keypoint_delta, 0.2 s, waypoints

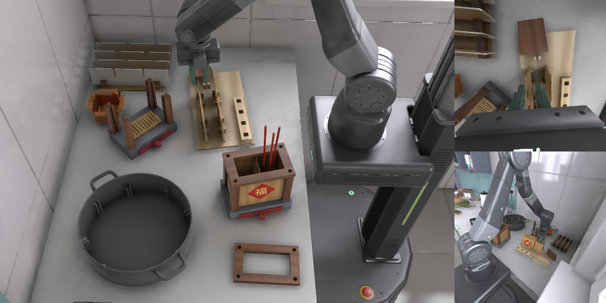R -65 991 1015, 1 100 0, 99 -1 14, 23. Camera 1893, 1 79 61, 100 -1 0

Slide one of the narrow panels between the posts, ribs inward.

R501503500
